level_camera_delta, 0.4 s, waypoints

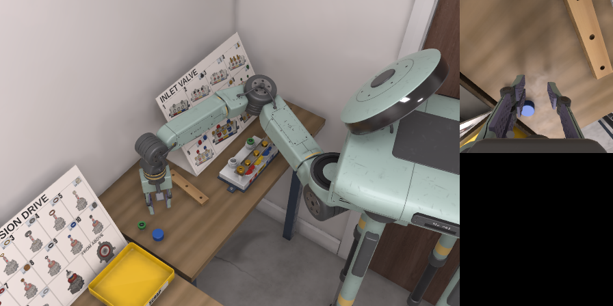R -188 1359 1002, 1 100 0, 97 -1 24, 39. Base. Camera 2178, 1 75 66, 100 -2 0

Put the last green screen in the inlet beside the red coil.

R449509452500499501500 B500500500
